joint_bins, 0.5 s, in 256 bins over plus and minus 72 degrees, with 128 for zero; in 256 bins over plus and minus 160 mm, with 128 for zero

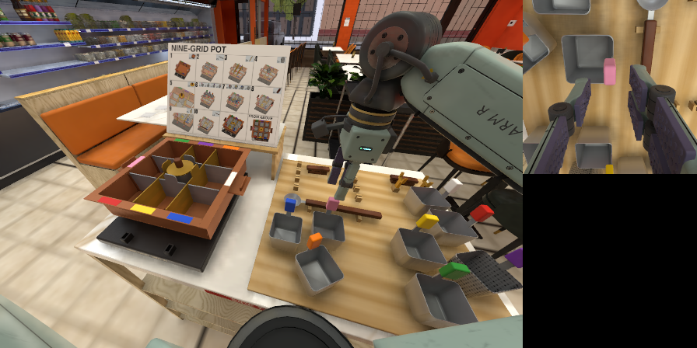R joints 70 110 -52 116 -53 111 -37, 552 -32 1075, 0 0 -100, 99 12 0, 36. Torso joints 605. Base. Camera 235 31 1343, 71 27 -65, 36 -93 0

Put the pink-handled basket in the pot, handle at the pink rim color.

134 126 118 139 123 115 126 76 128 128 128 128
